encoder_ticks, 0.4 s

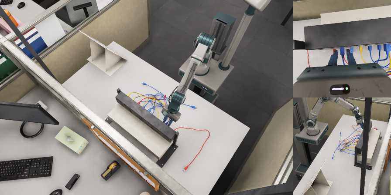R joints -17 26 -7 95 -2 34 14, 663 107 200, 42 0 -91, -1 -100 -1, 28. Torso joints 498. Base. Camera 1088 348 1431, -35 -33 -88, -63 77 -4
1854,2347,1968,3132,2020,2438,2208,28,498,0,0,2048

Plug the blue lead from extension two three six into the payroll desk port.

1851,2293,1972,3182,2017,2441,2198,28,498,0,0,2048
